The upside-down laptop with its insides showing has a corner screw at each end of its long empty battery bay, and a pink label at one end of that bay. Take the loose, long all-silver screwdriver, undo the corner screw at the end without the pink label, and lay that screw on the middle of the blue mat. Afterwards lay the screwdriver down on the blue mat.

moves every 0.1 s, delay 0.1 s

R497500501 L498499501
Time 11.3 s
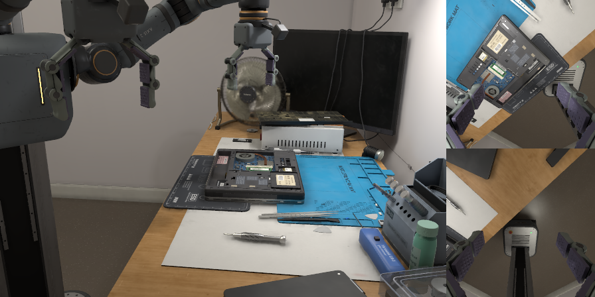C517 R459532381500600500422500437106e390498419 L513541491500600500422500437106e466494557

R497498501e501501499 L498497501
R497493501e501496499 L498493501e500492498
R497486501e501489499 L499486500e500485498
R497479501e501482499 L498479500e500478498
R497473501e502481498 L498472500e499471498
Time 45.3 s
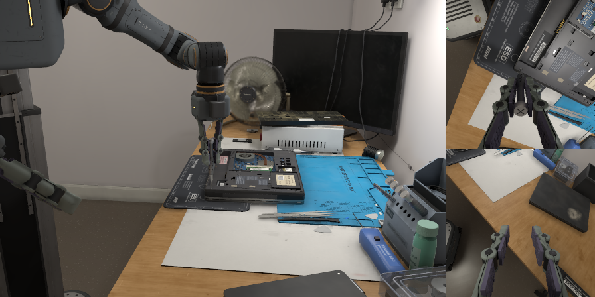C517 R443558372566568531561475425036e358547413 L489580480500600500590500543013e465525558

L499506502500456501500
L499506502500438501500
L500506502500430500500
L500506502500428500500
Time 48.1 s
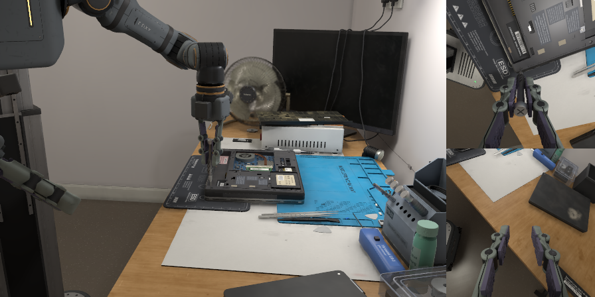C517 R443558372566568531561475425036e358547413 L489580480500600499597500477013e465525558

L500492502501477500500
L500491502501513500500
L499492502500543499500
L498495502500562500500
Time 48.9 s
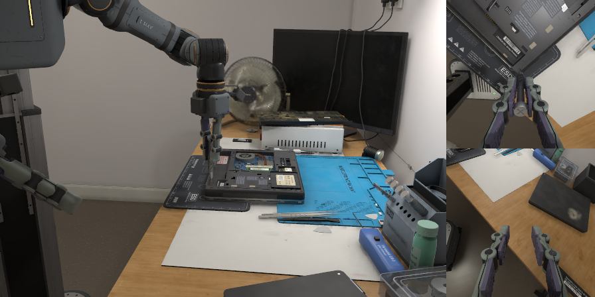C517 R444558372566568531561475425036e358547413 L489578481500600500552500414013e467522559

L498498501500572500500
L498498501500572500500
L498498501500572500500
L499499501500572500500
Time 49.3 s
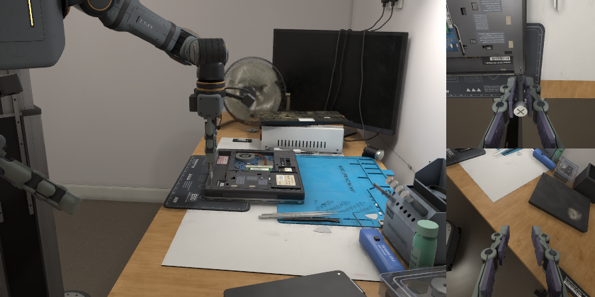C517 R444558372566568531561475425036e358547413 L489578481500600500471500404013e467522559

L499499501500572500500
L499499501500572500500
L498499501500572500500
L498499501500572500500
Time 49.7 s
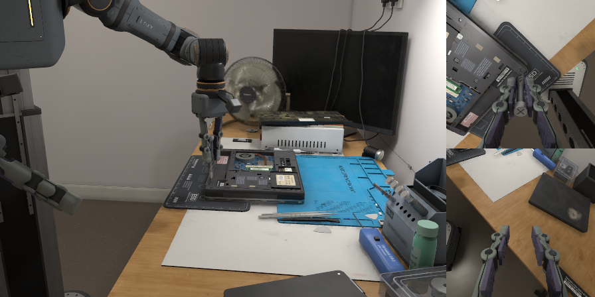C517 R444558372566568531561475425036e358547413 L489578481500600500410500457013e467522559

L498499501500572500500
L499499501500572500500
L499498501500572500500
L499498501499572500500
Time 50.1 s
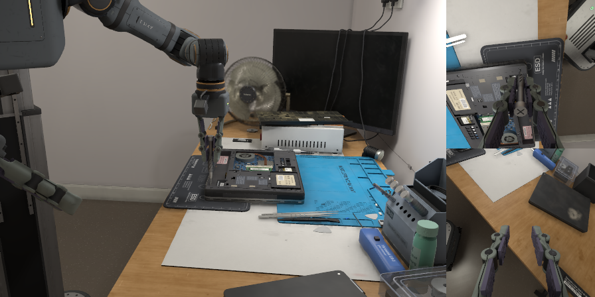C517 R444558372566568531561475425036e358547413 L489578481500600500408500538013e467523559

L499498501499572500500
L499499501499572500500
L499499501500572499500
L499499501500572499500
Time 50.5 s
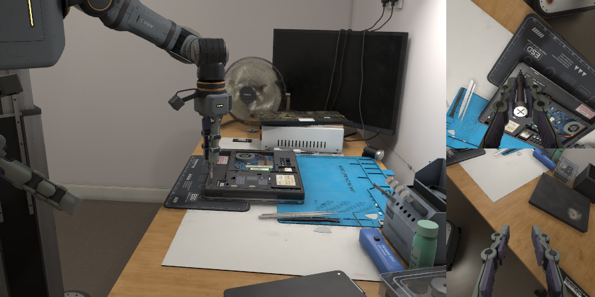C517 R444558372566568531561475425036e358547413 L489578481500600500466500594013e467521559

L499499501500573499500
L499498501500573500500
L499498501500572500500
L499498501500572500500
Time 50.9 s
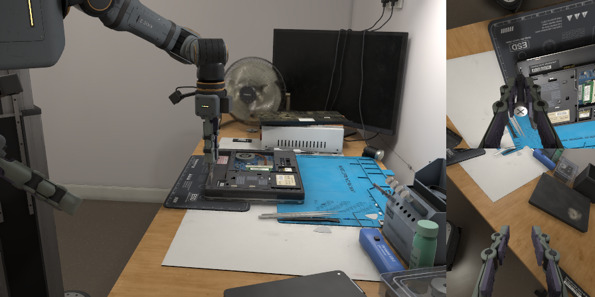C517 R444558372566568531561475425036e358547413 L489578481500600500548500588013e467521559

L498499501500568500500
L498499501500549500500
hold
hold
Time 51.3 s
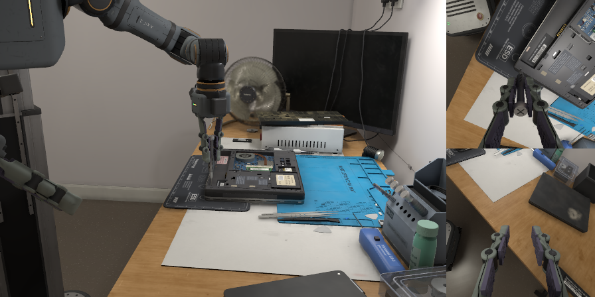C517 R444558372566568531561475425036e358547413 L489578481500600500590500544013e467522559

hold
L499498501500501500500
hold
hold
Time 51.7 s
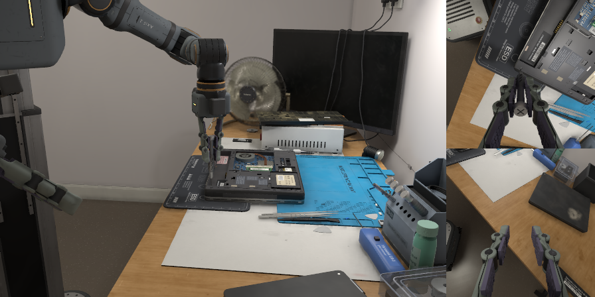C517 R444558372566568531561475425036e358547413 L489578481500600500591500542013e467522559

hold
L499499501
hold
L499500501
L499501501
L499502501
L498502501
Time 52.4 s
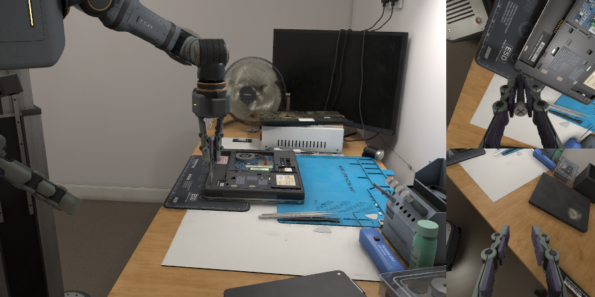C517 R444558372566568531561475425036e358547413 L489579481500600500591500542013e466523559

L498502501
L498502501500496499500
L499502501500476499500
L499501501500454499500
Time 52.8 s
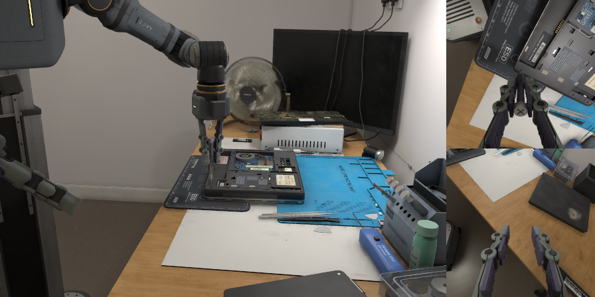C517 R444558372566568531561475425036e358547413 L489580481500600500590500544013e466524559

L499500501500437500500
L499500501500438500500
L499500501500475500500
L499500501500519500500
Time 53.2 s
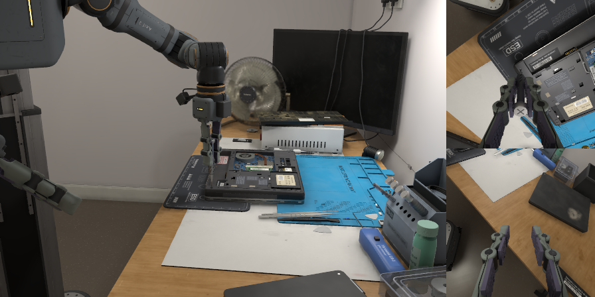C517 R443558372566568531561475425036e358547413 L489580481500600500551500586013e465525558

L499500501500553500500
L499500501500564500500
L499500501500549500500
hold
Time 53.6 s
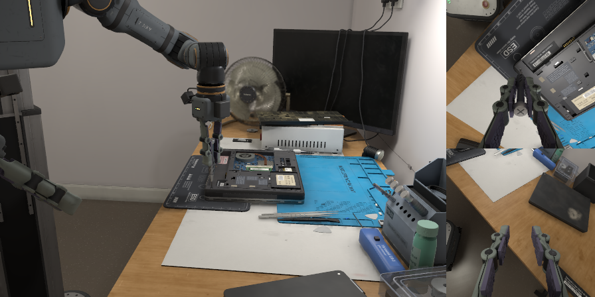C517 R444558372566568531561475425036e358547413 L489580481500600500584500555013e465525558

hold
hold
hold
hold
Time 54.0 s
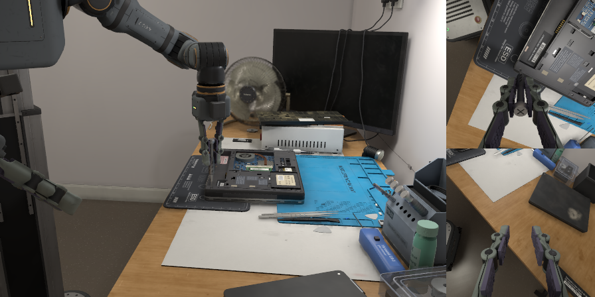C517 R444558372566568531561475425036e358547413 L489580481500600500591500542013e465525558

hold
L499502501
L499503501
L499504501
L499506501499497500500
L499506501499477500500
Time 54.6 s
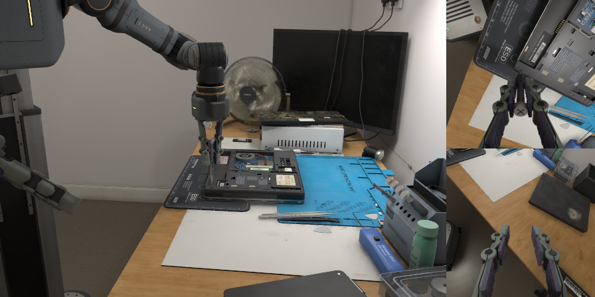C517 R443558372566568531561475425036e358547413 L489580481500600500591499542013e465526558

L499506501499454500500
L499506501500437501500
L500506501500430501500
L500506501500428501500
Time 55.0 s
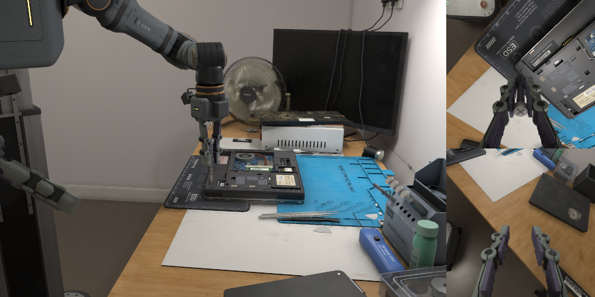C517 R443558372566568531561475425036e358547413 L489580480501600500560499580013e465526558

L499506502499427500500
L499506502499426500500
L499506502499426500500
L499506501500426501500
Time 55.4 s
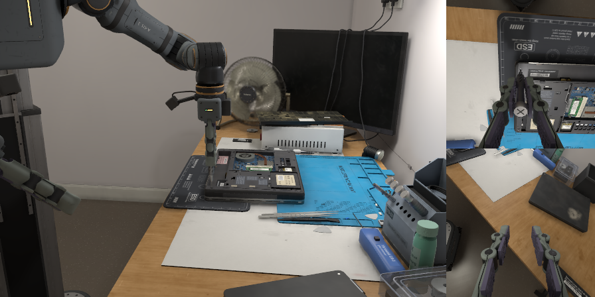C517 R443558372566568531561475425036e358547413 L489580481501600500481500598013e465525558

L499506501500426501500
L499506501500426501500
L499506502499427501500
L499506502499427501500
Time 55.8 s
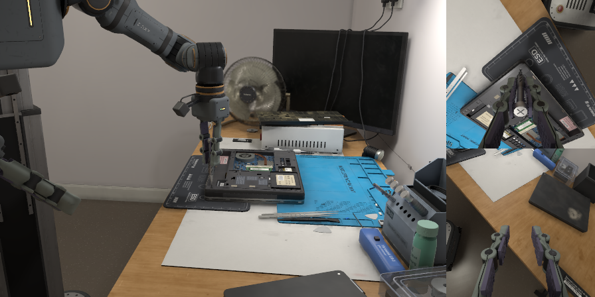C517 R443558372566568531561475425036e358547413 L489580480501600501414500551013e464527558

L499506502499427501500
L499506501500427501500
L499506501500427501500
L499506501500427501500
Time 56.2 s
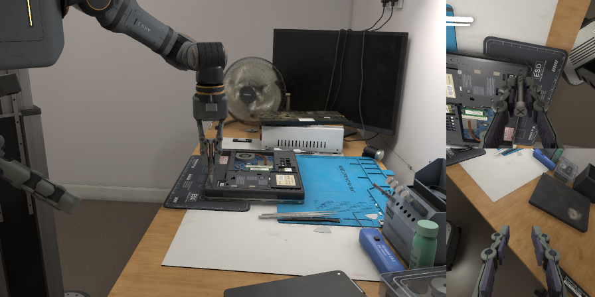C517 R443558372566568531561475425036e358547413 L489580480501600501404501470013e464527558

L499506501499427501500
L499506501499427501500
L499506501499427501500
L499506501499427501500
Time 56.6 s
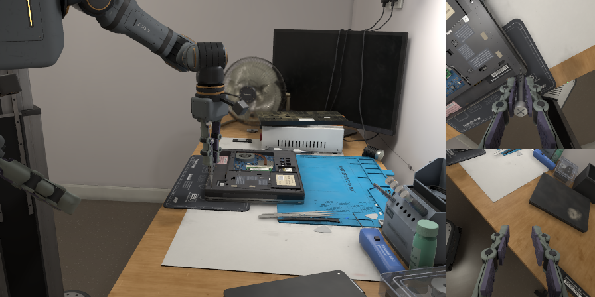C517 R443558372566568531561475425036e358547413 L489580480501600501458501409013e465527558

L499506501499426501500
L499506501499426501500
L499506501499427501500
L499506501499427501500
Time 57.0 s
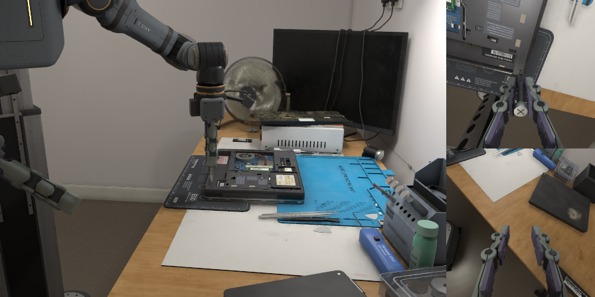C517 R443558372566568531561475425036e358547413 L489580480500600500540500408013e465526558

L499506501499427501500
L499506501499427501500
L499505501500431501500
L499500501500450500500
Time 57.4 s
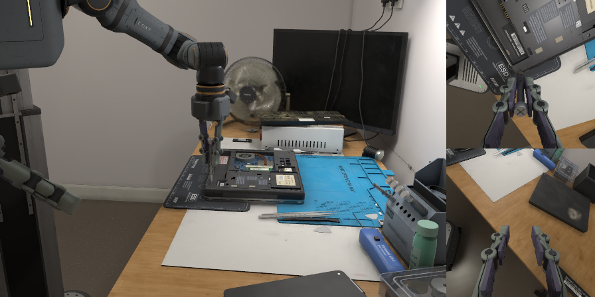C517 R443558372566568531561475425036e358547413 L489580480500600500591500458013e465525558

L499494501500476500500
L499493501500513500500
L499493501500542500500
L498495501500562500500
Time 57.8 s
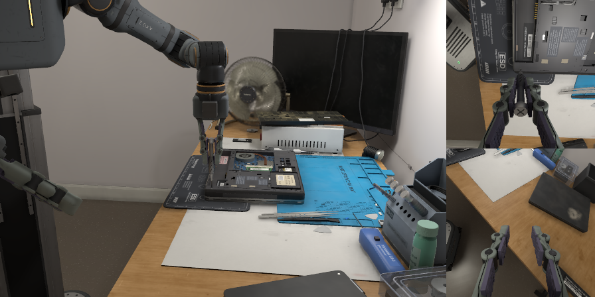C517 R444558371566568531561475425036e358547413 L489579480500600500599500487013e466523559

L498497501500569500500
L499499501500571500500
L499499501500572500500
L499499501500572500500
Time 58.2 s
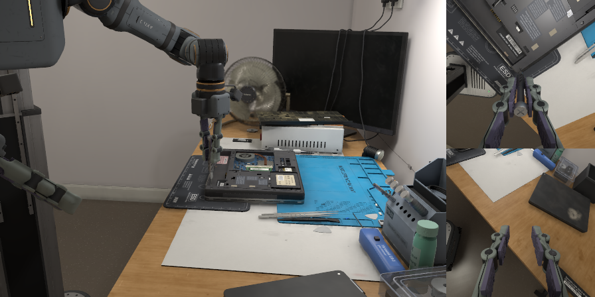C517 R444558372566568531561475425036e358547413 L489579480500600500561500421013e467522559

L498499501500572500500
L498499501500572500500
L498499501500572500500
L499498501500572500500
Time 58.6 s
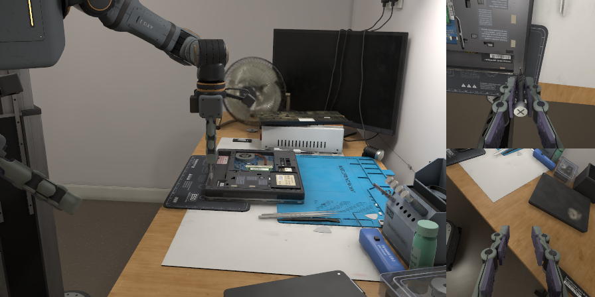C517 R444558372566568531561475425036e358547413 L489579480500600500482500402013e467523559

L499498501500572500500
L499498501500572500500
L499499501500572500500
L499499501500572500500
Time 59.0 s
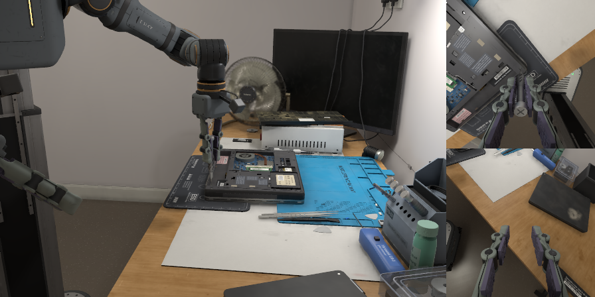C517 R444558372566568531561475425036e358547413 L489579480499600500421500439013e466523559

L498499502500572499500
L498499502500572499500
L499499502500573499500
L499498501500573500500
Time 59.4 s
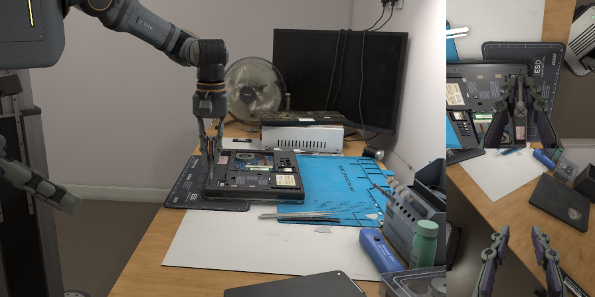C517 R444558372566568531561475425036e358547413 L489579481500600500404500528013e466523559

L499498501500572500500
L499498500500572500500
L499499501500572500500
L499499501500572500500
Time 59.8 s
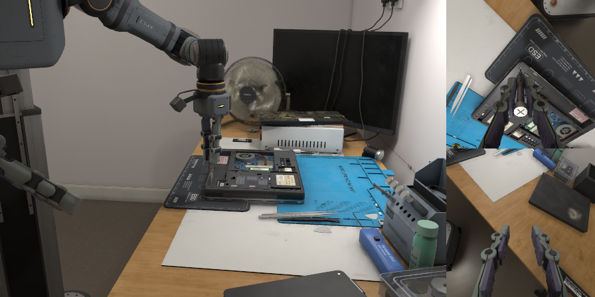C517 R444558372566568531561475425036e358547413 L489578481500600500457500590013e467523559

L499499501500572500500
L499499501500572500500
L498499501500572500500
L498499501500572500500
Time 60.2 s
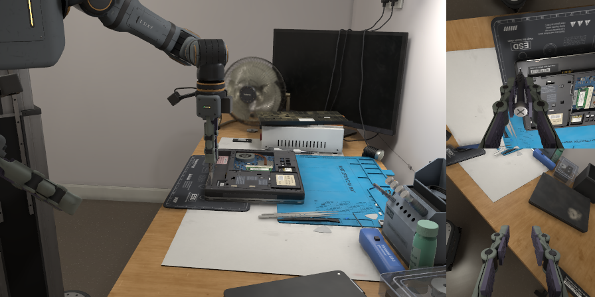C517 R444558372566568531561475425036e358547413 L489579481500600500528500596013e467522559

L498498501500568500500
L499498501500549500500
L499498501500527500500
hold
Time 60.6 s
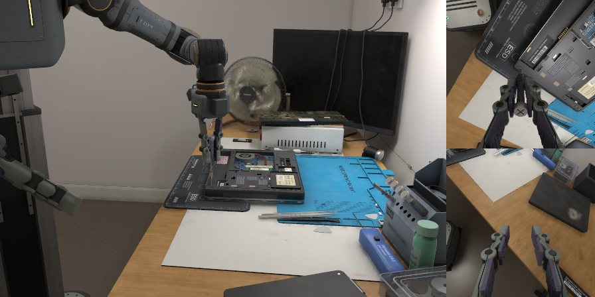C517 R444558372566568531561475425036e358547413 L489579481500600500589500546013e467522559

hold
hold
hold
L499503500
L499507500500496500500
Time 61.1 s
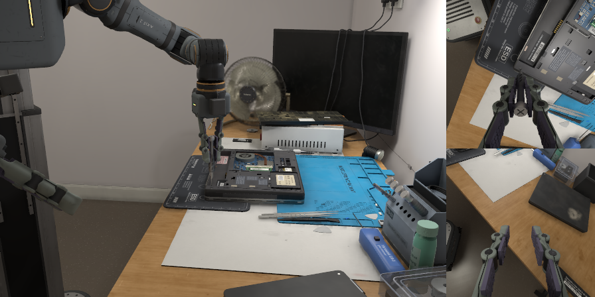C517 R444558372566568531561475425036e358547413 L489579481500600500591500542013e467522559

L499507500499476500500
L498503501500454500500
L498502501500437500500
L499502501500430500500
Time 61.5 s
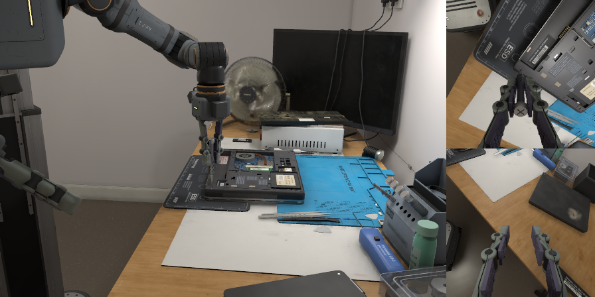C517 R443558372566568531561475425036e358547413 L489580481500600500574500568013e465525558

L499502501500428500500
L499502501500428500500
L499502501500428500500
L499502501500427500500
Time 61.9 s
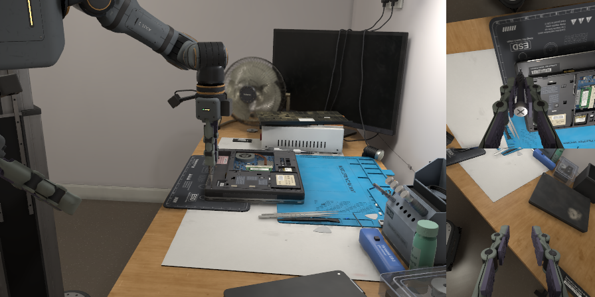C517 R443558372566568531561475425036e358547413 L489580480500600500501500600013e465526558

L499502501499427500500
L499502501499427500500
L498502501500427500500
L499502501500427500500
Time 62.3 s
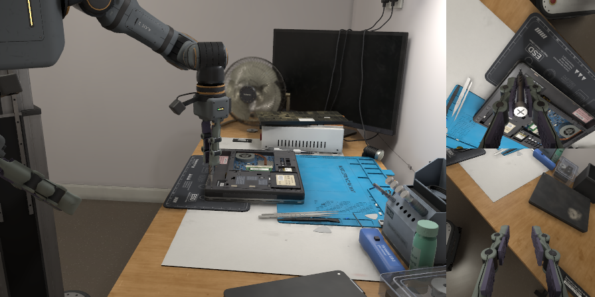C517 R443558372566568531561475425036e358547413 L489580481500600500426500568013e465525558

L499502501500427500500
L499502501500427500500
L499502501500427500500
L499502501499427500500
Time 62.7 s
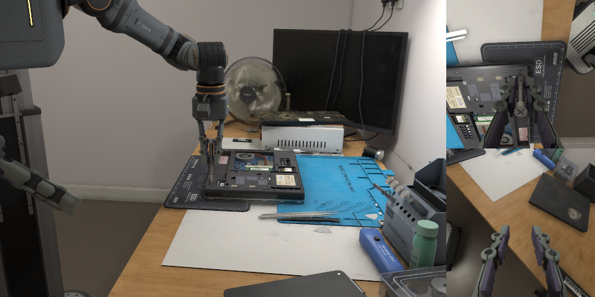C517 R443558372566568531561475425036e358547413 L489580480500600501400500501013e465526558

L499502501499427500500
L499502501499427500500
L499502501500427500500
L499502501500427501500
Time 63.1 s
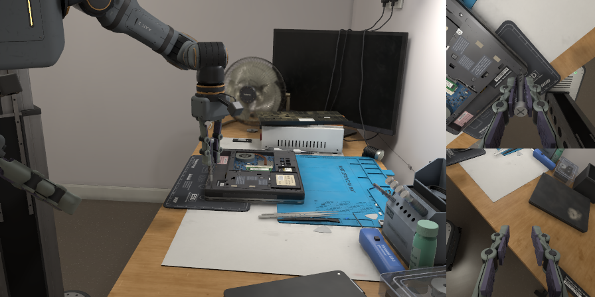C517 R443558372566568531561475425036e358547413 L489580480500600500440500420013e465525558

L499502501500427501500
L499502501499427500500
L499502501500427500500
L499502501500427500500
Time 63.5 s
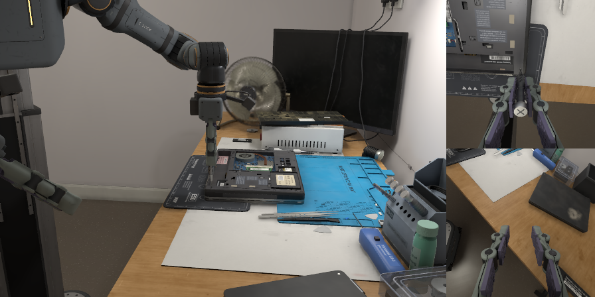C517 R443558372566568531561475425036e358547413 L489580480500600500520500402013e465525558

L499502501500427500500
L499502501499427500500
L499502501499428500500
L499501501499431500500
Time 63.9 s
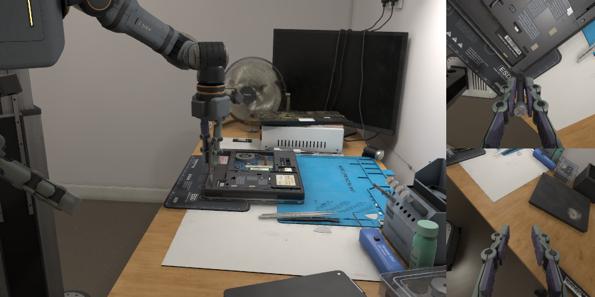C517 R443558372566568531561475425036e358547413 L489580480500600500586500449013e466524559

L499498501500451500500
L499494501500476500500
L499493501500513500500
L498494501500543500500
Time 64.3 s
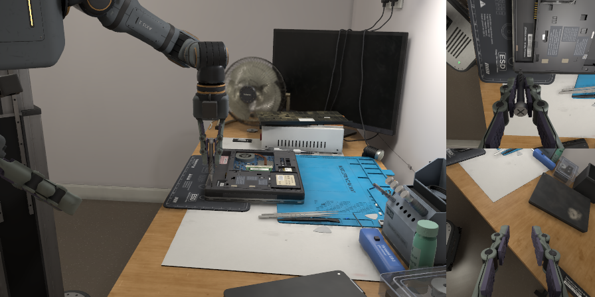C517 R444558372566568531561475425036e358547413 L489579480500600500600500497013e467522559

L498497501500562500500
L498498501500569500500
L499498501500571500500
L499499501500572500500
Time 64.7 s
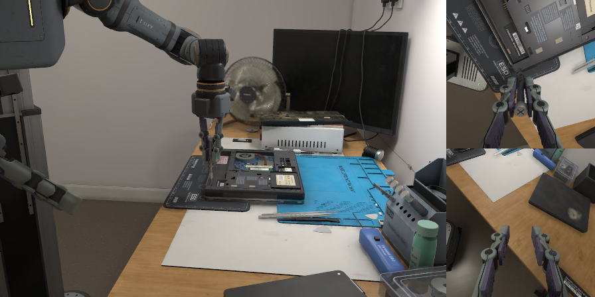C517 R444558372566568531561475425036e358547413 L489579480500600500576500435013e467522559

L499499501500572500500
L498499501500572500500
L498498501500572500500
L498498501500572500500
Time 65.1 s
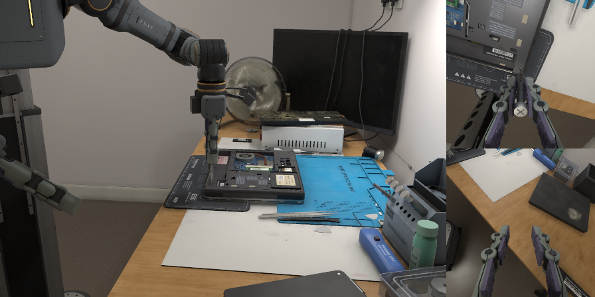C517 R444558372566568531561475425036e358547413 L489579481499600500503500400013e467523559

L499498501500572500500
L499499501500572500500
L499499501500572500500
L499499501500572500500
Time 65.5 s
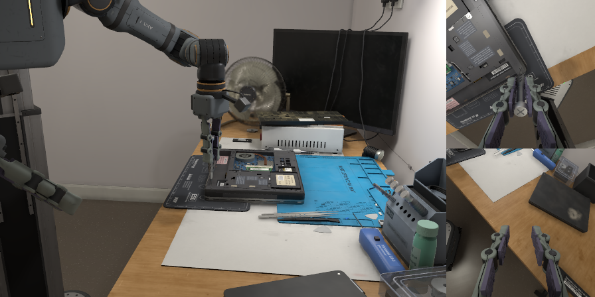C517 R444558372566568531561475425036e358547413 L489579480499600500428500431013e466524558

L499498501500572500500
L499498501500572500500
L498499501499573500500
L498499501499573500500
